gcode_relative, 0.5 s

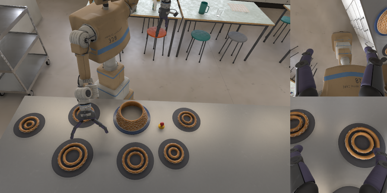R 348 -660 107, 46 -52 -72, -76 -65 -1, 126, tips 0 -93 134, 0 92 135. L 398 70 413, 1 0 -100, 0 -100 0, 126, tips 0 75 146, 0 -74 147. Base. Camera 762 -926 994, -25 59 -77, 88 47 8

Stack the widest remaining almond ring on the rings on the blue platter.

T1 G91 G1 X-37.4 Y-94.8 Z-32.8 A-2.2 B-1.7 C-9.3 S126.1
T2 G91 G1 X0.3 Y0.2 Z-0.1
